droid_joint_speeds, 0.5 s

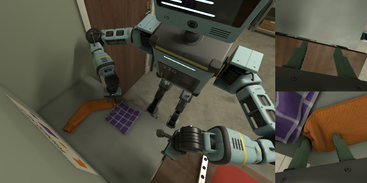R joints 103 64 -106 126 -116 75 24, 381 -299 816, 7 -8 -99, 69 -71 11, 47. L joints 109 43 -83 107 -87 84 -26, 480 158 969, 0 -21 -98, -100 -1 1, 53. Torso joints 431. Base. Camera 694 129 1617, -48 -34 -81, -59 81 2

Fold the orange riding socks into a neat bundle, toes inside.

[0.00, 0.00, 0.00, -0.04, -0.08, 0.02, -0.01, 0.76, 0.00, 0.00, 0.00, 0.00, 0.00, 0.00, 0.00, 0.52, 0.000, 0.000, 0.000, 0.000]
